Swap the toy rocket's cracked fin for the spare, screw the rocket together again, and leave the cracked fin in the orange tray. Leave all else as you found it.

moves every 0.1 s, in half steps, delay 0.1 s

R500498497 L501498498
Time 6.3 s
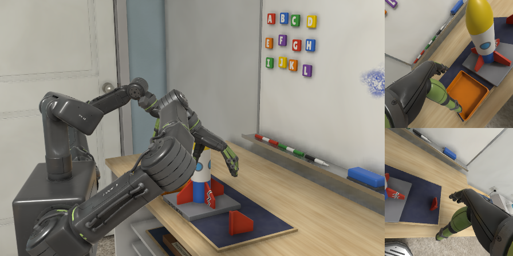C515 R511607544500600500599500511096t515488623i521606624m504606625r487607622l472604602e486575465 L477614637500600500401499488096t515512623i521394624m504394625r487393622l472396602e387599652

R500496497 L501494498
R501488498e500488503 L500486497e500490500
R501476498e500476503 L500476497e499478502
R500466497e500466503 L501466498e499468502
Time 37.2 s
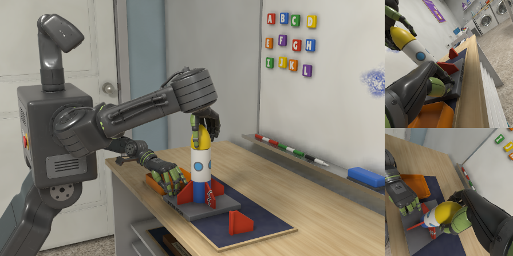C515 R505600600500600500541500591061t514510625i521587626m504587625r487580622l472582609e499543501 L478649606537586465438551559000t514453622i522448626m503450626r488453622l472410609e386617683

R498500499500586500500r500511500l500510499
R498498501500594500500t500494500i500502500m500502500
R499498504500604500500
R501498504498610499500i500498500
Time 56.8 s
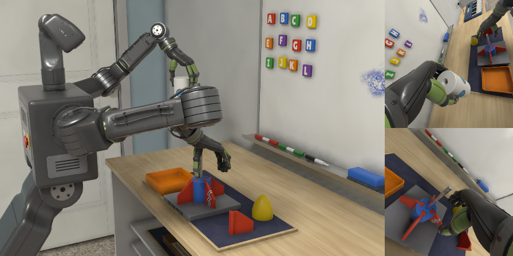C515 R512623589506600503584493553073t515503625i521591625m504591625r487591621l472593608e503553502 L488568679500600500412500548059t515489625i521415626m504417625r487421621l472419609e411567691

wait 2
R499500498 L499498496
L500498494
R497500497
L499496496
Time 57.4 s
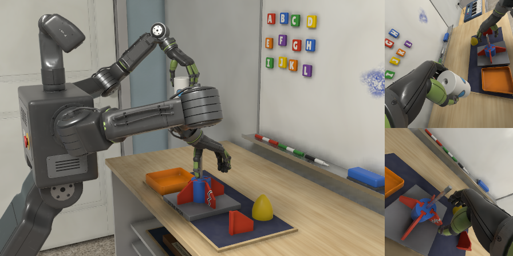C515 R512623589506600503584493554073t515503625i521591625m504591625r487591621l472593608e503553502 L488568679500600500412500548059t515489625i521415626m504417625r487421621l472419609e412567691

hold
hold
R499516498t500511500i500487500m500488500r500487500l500489501
R497534497
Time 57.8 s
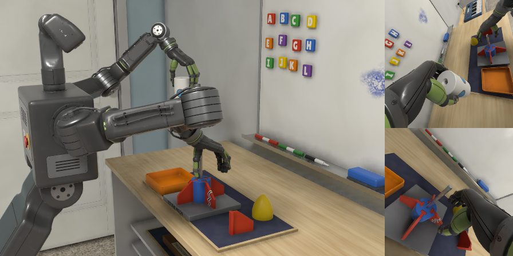C515 R512623589506600503584493554073t515503625i521591625m504591625r487591621l472593608e503553502 L489568678500600500412500548059t515489625i521415626m504417625r487421621l472419609e412567691

R497548497t500511500i500488500m500488500r500487500l500487500
R496556499t500510500i500488500m500488500r500488500l500489500
R496558499502500501500t500509500i500488500m500488500r500488500l500487500e508532515
R499554498t500509500i500488500m500488500r500489500l500489500
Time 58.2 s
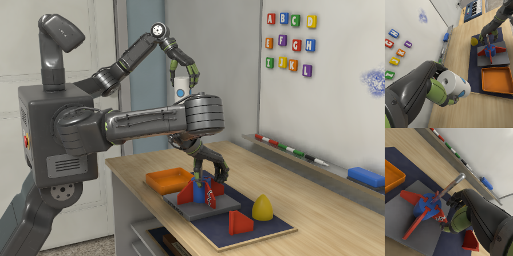C515 R511633589506600503584493554046t515515625i521576625m504577626r487575621l472577609e505559504 L489568678500600500412500548059t515489625i521415626m504417625r487421621l472419609e412567691

R499544498t500510500i500495500m500494500r500496500l500495500
R499532498t500504500i500499500m500499500r500497500l500497500
R499516498t500505499i500496499m500498499
Rt500504500i500498500m500498500
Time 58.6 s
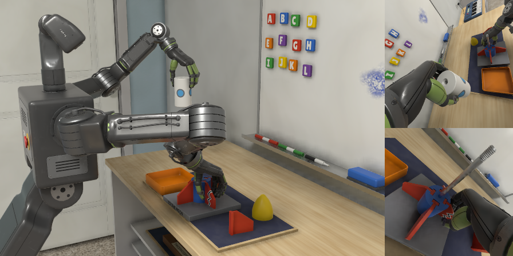C515 R511643589506600504584493554025t515526625i521566625m504566626r487566621l472567609e506565506 L489568678500600500412500548059t515489625i521415626m504417625r487421621l472419609e412567691

R498498499t500505499i500498500m500498500
Rt500510498i500497499m500497499
Rt500502500i500499500m500499500r500494500l500494500
Rt500502500i500496500m499495500r500496500l500495500
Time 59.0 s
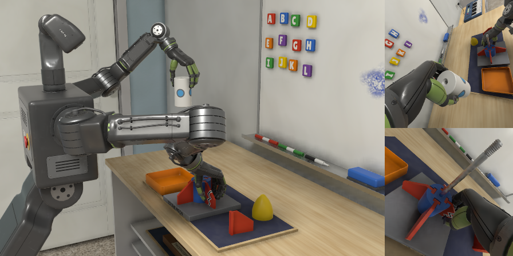C515 R511644589506600504584493554017t515531624i521563625m505564625r487564621l472566609e506565506 L489568678500600500412500548059t515489625i521415626m504417625r487421621l472419609e412567691

Rt500500501i500498501r500496500l500495500
Rt500503500i500496500m500495500r500495500l501495500
R499498498i500495500m500495500l501495500
Rt500503500i500495500m500495500r500495500l500495500
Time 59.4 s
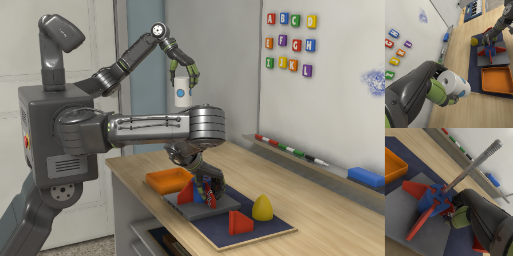C515 R511644589506600504584493554010t515534624i521560625m504559625r487559621l472560609e506565506 L489568678500600500412500548059t515489625i521415626m504417625r487421621l472419609e412567691

Rt500503500i500495500m500495500r500495500l500495500
Rt500503501i500500499m500495500r500495500
Rt500502499i500498499m500499499r500496500l500497500
Rt500508497i500495498m500499499
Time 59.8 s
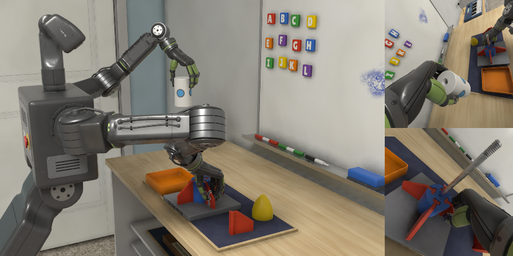C515 R511644589506600504584493554004t515536625i521556626m504554626r487553622l472554609e506565506 L489568678500600500412500548059t515489625i521415626m504417625r487421621l472419609e412567691

R499498498t501513495i499492498m501498498
R499492498t501513495r501498499
R499484498t501514495i499492497m500496498r501497499l500499500
R499472498
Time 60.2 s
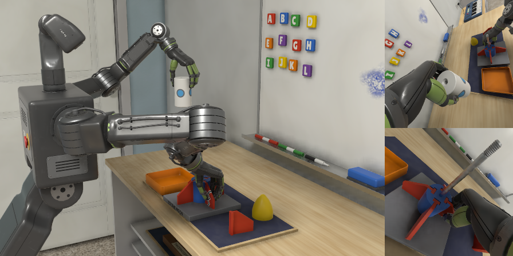C515 R511643589506600504584493554003t516537624i521555626m504554625r487552622l472552609e506565506 L489568678500600500412500548059t515489625i521415626m504417625r487421621l472419609e412567691

R499460498i500492497r500498499
R499452498
R499450498r500498499
R499452498
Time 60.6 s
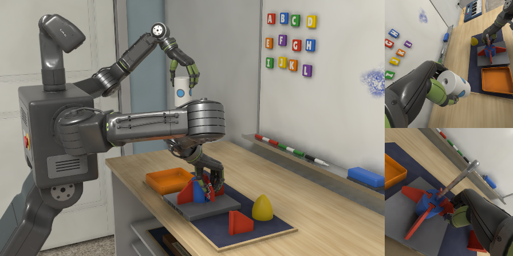C515 R511636589506600504584493554002t516537624i521555625m504554625r487552622l472551609e505561504 L489568679500600500412500548059t515489625i521415626m504417625r487421621l472419609e412567691

R501458498
R501472498
hold
hold
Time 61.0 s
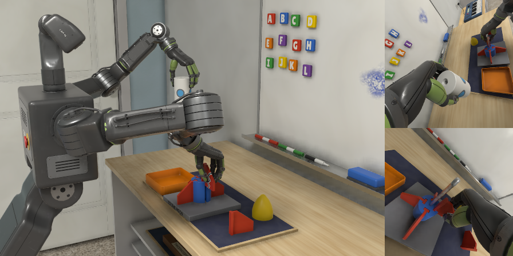C515 R511628589506600504584493554002t516537624i521555625m504554625r487552622l472551609e504556502 L489568678500600500412500548059t515489625i521415626m504417625r487421621l472419609e412567691

hold
hold
R499480498
R499458498e492472498
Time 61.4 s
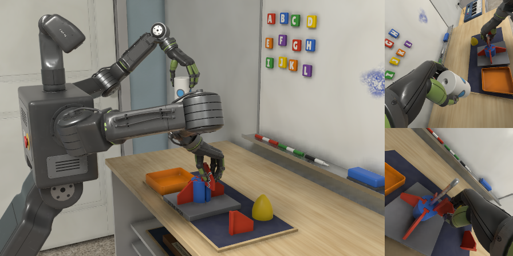C515 R511628589506600504584493554002t516537624i521555625m504554625r487552622l472551609e504556502 L489568678500600500412500548059t515489625i521415626m504417625r487421621l472419609e412567691

R499436498
R498422499
R498404499
R499392502
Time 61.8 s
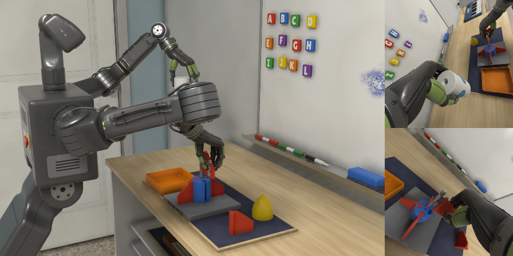C515 R511616589506600504584493553002t516537624i521555625m504554625r487551622l472551609e501549500 L489568678500600500412500548059t515489625i521415626m504417625r487421621l472419609e412567691

R502390515498502499500e479444508
R503402537498504501500t500513495m501498499r501498499e485446535
R508444569499508502500e499464577
R511488595499510502500e509482605 Lt499486498m501505499
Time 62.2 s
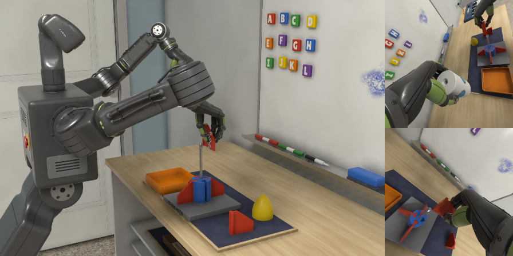C515 R512594592505600503585494552002t516537624i521555625m504554625r487551622l472551609e497538502 L489568678500600500412500548059t515489625i521415626m504417625r487421621l472419609e412567691

R510526604499510502500e512502619
R504544602499512502500e507516619
R490554595499512502500e500524617
R473556588499512502500
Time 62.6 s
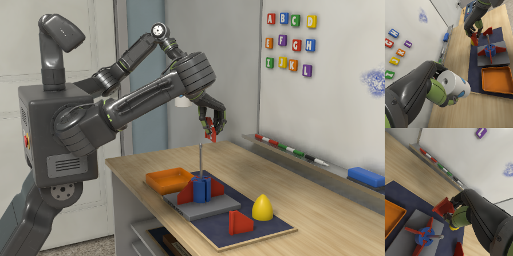C515 R514597614504600502589496545002t516537624i521555625m504554625r488551622l472551609e499537526 L489568679500600500412500548059t514489624i521415626m504416625r487421621l472419609e412567691

R453558578501514502500
R437558569502514501500 Lt502486499
R422554556500512500500
R411552544499510502500e475540582
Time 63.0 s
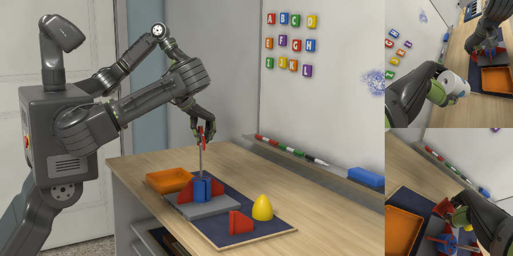C515 R505609632502600501593498536002t516537624i521555625m504554625r488551622l472551609e496543549 L488568679500600500412500548059t514489624i521415626m504416625r487421621l472419609e412567691

R410552535499510502500e482564572
R413558530499510502500e486590565
R428570524501508502500e487608557
R449578516501506502500e488610540
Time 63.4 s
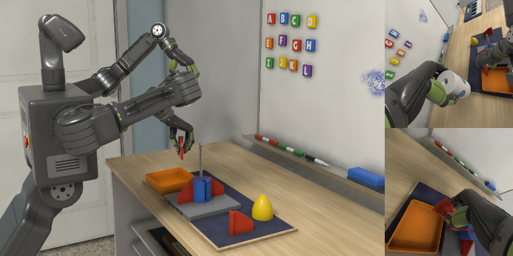C515 R486622641501600500596499529002t516537624i521555625m504554625r488551622l472551609e491555565 L488568679500600500412500548059t515489624i521415626m504417625r487421621l472419609e412567690

R470570508e492596520 Le498492501
R487552500500502500500e493572510
R497526497e498536501
R499508498
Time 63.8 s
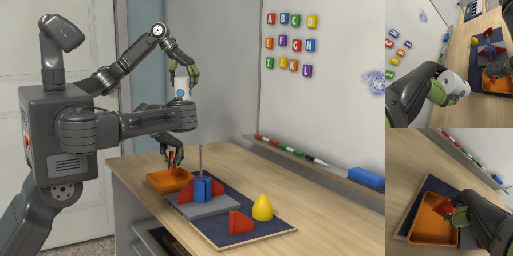C515 R479637644500600500597500526002t516537624i521555625m504554625r488551622l472551609e489575570 L489568679500600500412500548059t515489624i521415626m504417625r487421621l472419609e411566691

hold
hold
hold
hold
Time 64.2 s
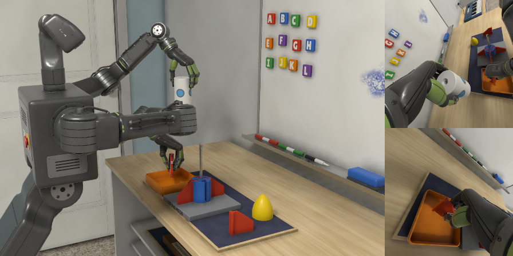C515 R479638644500600500597500526002t516537624i521555625m504554625r488551622l472551609e489577570 L488568679500600500412500548059t515489624i521415626m504417625r487421621l472419609e411566691

R498516499504492493500e502524494
R498534501509486486500e500546494
R496542499507490490500e498552493
R497536497e496550493
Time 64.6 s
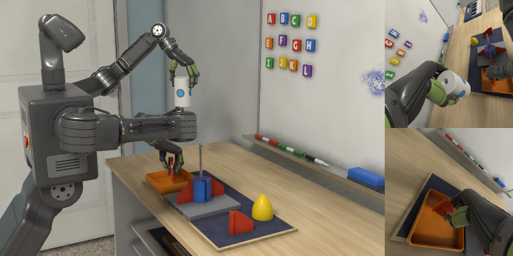C515 R479643645506600503595493532002t516537624i521555625m504554625r488551622l472551609e490581569 L489568679500600500412500548059t515489624i521415626m504417625r487421621l472419609e411566691

R499526498e496540493
R499516498e495530496
hold
R499504496
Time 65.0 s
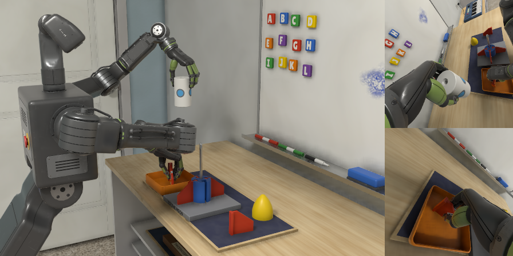C515 R479648645506600504594493532002t516537624i521555625m504554625r488551621l472551609e489590568 L488568678500600500412500548059t515489624i521415626m504417625r487421621l472419609e411566691

R501504496500500500500
hold
R499496498
hold
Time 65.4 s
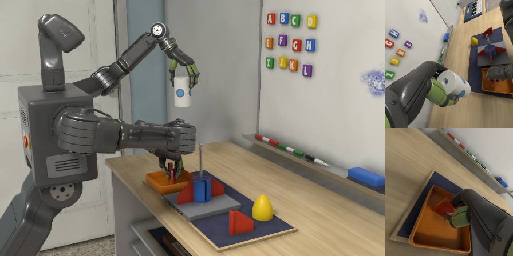C515 R479648645507600504594492532002t516537624i521555625m504554625r488551621l472551609e489590568 L488568679500600500412500548059t515489624i521415626m504417625r487421621l472419609e411566691

hold
hold
hold
R499496498
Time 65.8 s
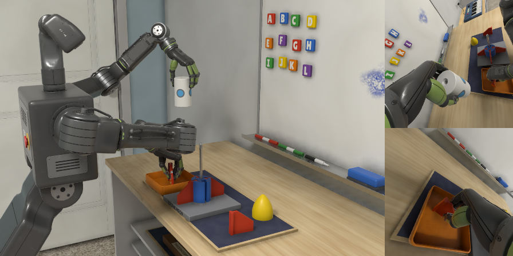C515 R479647645506600504594493532002t516537624i521555625m504554625r488551621l472551609e489590568 L489568679500600500412500548059t515489624i521415626m504417625r487421621l472419609e411566691

hold
hold
hold
R499502496t500510497i500494498m500499500
R499506496t500503499i500498499r500499500e497520497
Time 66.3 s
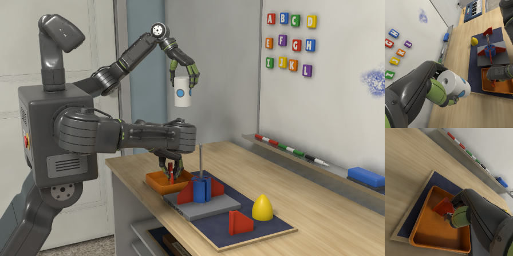C515 R479647645506600504594493532002t516537624i521555625m504554625r488551621l472551609e489590568 L489568679500600500412500548059t515489624i521415626m504417625r487421621l472419609e411566691

R499506496t500499500i500501500m500501500r500501500l500501500e495528494
Rt500497500i500503500m500503500r500504500l500504500e497518495
Rt500495500i500505500m500506500r500505500l500506500
R501498496500502500500t499487500i500514500m500514500r500514500l500519500
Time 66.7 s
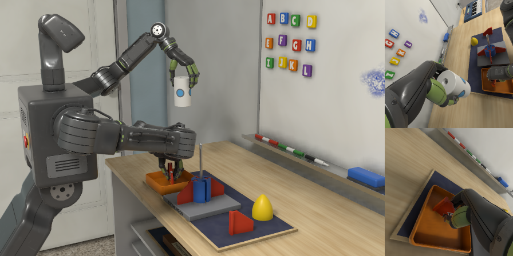C515 R479648645506600504594493532007t516535624i521558625m504556625r488553621l472553609e488593567 L488568679500600500412500548059t515489624i521415626m504417625r487421621l472419609e411566691

R501474498t499490500i500511500r500511500l500516500
R499450498t499494500r500510500
R499438498500498500500i500501500r500506500l501504500
R500436494500502500500t500500501
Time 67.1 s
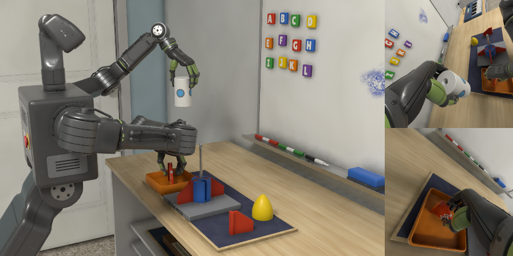C515 R479642645506600504595493532029t515525624i521569625m504568625r488566621l472570609e489591568 L489568679500600500412500548059t515489624i521415626m504417625r487421621l472419609e411566691

R501442475500522500500
R503454455500548500500e496470513
R505468435500574500500e495454515
R507478416498592501500e495434515
